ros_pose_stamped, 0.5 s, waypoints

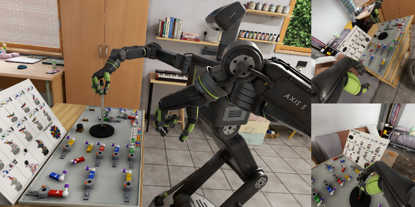R 494 -211 222, -8 53 -84, 99 14 -1, 1, tips 15 37 124, 28 51 125, 9 57 125, -10 41 57, -21 41 52. L 364 326 310, 0 0 -100, -70 71 0, 31, tips 15 -24 125, 24 -70 126, 6 -70 125, -10 -40 66, -21 -39 59. Base. Camera 558 697 547, -32 -87 -37, -95 30 11
right_pose: {position: {x: 0.4938, y: -0.2106, z: 0.2223}, orientation: {x: -0.630, y: -0.724, z: -0.182, w: 0.214}}
right_gripper: {position: 0.0014}
right_thumb: {thumb_x: 0.0148, thumb_y: 0.0374, thumb_z: 0.1243}
right_index: {index_x: 0.0282, index_y: 0.0509, index_z: 0.1253}
right_middle: {middle_x: 0.0088, middle_y: 0.0567, middle_z: 0.1251}
right_ring: {ring_x: -0.0099, ring_y: 0.0411, ring_z: 0.0569}
right_little: {little_x: -0.0215, little_y: 0.0407, little_z: 0.0516}
left_pose: {position: {x: 0.3642, y: 0.3263, z: 0.3103}, orientation: {x: -0.381, y: 0.924, z: -0.002, w: 0.001}}
left_gripper: {position: 0.0310}
left_thumb: {thumb_x: 0.0147, thumb_y: -0.0238, thumb_z: 0.1248}
left_index: {index_x: 0.0236, index_y: -0.0699, index_z: 0.1257}
left_middle: {middle_x: 0.0064, middle_y: -0.0697, middle_z: 0.1252}
left_ring: {ring_x: -0.0098, ring_y: -0.0400, ring_z: 0.0657}
left_little: {little_x: -0.0212, little_y: -0.0394, little_z: 0.0592}
base: {forward: 0.0000, left: 0.0000, turn_left: 0.000}

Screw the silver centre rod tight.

right_pose: {position: {x: 0.4923, y: -0.2087, z: 0.2228}, orientation: {x: -0.755, y: -0.592, z: -0.222, w: 0.176}}
right_gripper: {position: 0.0000}
right_thumb: {thumb_x: 0.0216, thumb_y: 0.0747, thumb_z: 0.1039}
right_index: {index_x: 0.0186, index_y: 0.0329, index_z: 0.1161}
right_middle: {middle_x: 0.0045, middle_y: 0.0380, middle_z: 0.1141}
right_ring: {ring_x: -0.0105, ring_y: 0.0415, ring_z: 0.0565}
right_little: {little_x: -0.0211, little_y: 0.0406, little_z: 0.0518}
left_pose: {position: {x: 0.3638, y: 0.3266, z: 0.3104}, orientation: {x: -0.381, y: 0.924, z: -0.002, w: 0.002}}
left_gripper: {position: 0.0318}
left_thumb: {thumb_x: 0.0148, thumb_y: -0.0239, thumb_z: 0.1248}
left_index: {index_x: 0.0242, index_y: -0.0696, index_z: 0.1254}
left_middle: {middle_x: 0.0064, middle_y: -0.0705, middle_z: 0.1253}
left_ring: {ring_x: -0.0099, ring_y: -0.0399, ring_z: 0.0657}
left_little: {little_x: -0.0217, little_y: -0.0394, little_z: 0.0584}
base: {forward: 0.0002, left: 0.0002, turn_left: 0.000}
